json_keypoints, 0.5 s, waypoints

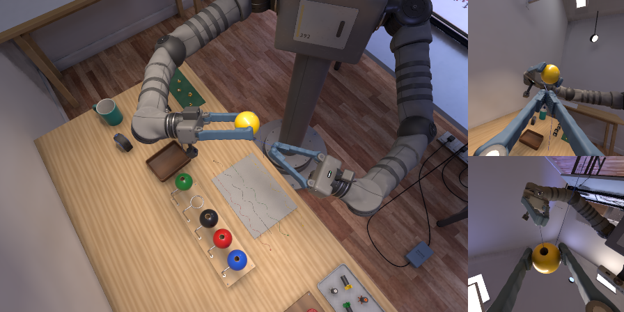R 599 -116 478, -21 97 10, -87 -14 -48, 55. L 617 -41 426, -15 -96 26, -99 15 1, 0. Camera 958 -18 1086, -41 -16 -90, -29 95 -4
{"right": {"points": [624.7, -233.0, 466.4, 631.4, -111.1, 496.5, 566.3, -121.8, 460.3]}, "left": {"points": [634.0, 74.1, 395.4, 606.6, -39.1, 426.1, 626.4, -42.1, 425.8]}}

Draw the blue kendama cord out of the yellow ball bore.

{"right": {"points": [621.3, -235.4, 457.6, 617.6, -113.6, 478.5, 583.0, -121.0, 430.2]}, "left": {"points": [635.4, 109.2, 415.2, 612.9, -6.1, 441.6, 632.8, -8.3, 441.2]}}
